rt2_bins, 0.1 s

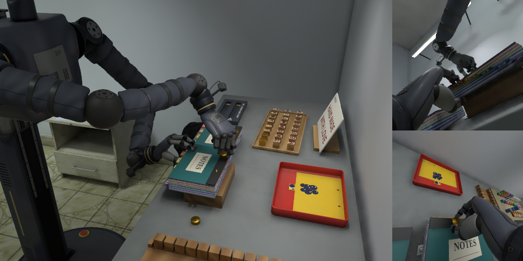R 618 91 890, 0 0 -100, 89 -45 0, 10, tips 16 30 124, 15 64 125, 6 45 62, -10 43 56, -22 42 51. L 501 117 847, 98 3 -19, -19 -1 -98, 35, tips 16 -23 124, 24 -73 125, 7 -72 124, -10 -43 56, -22 -42 51. Base. Camera 854 -806 1433, -30 84 -45, 94 33 -2

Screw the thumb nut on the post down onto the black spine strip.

0 128 128 128 128 128 128 255 128 128 128 128 128 128 128 128 128 128 128 128 128 128 128 128 128 128 128 128 128 203 128 128 128 128 128 128 128 128 128 128 128 128 128 128 128 128 128 128
